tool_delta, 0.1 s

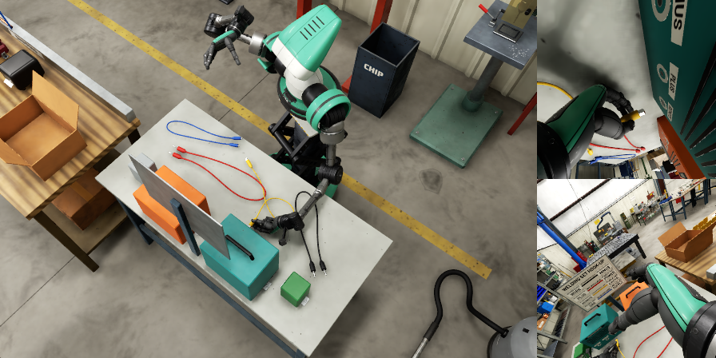R -188 1319 1248, 11 36 -93, -99 -3 -13, 96, tips 15 -12 123, 21 106 124, 4 106 125, -13 107 122, -28 104 102. L -80 1879 829, -93 9 34, -8 -100 5, 12, tips 14 -34 124, 24 -60 125, 7 -61 125, -10 -43 56, -22 -42 51. Base. Camera 1936, -1 87 49, 100 1 0

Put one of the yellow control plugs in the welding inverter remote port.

R500500500 L515501508500509500488t502479492i499510496m499512495r500500500l500500500 B500500500
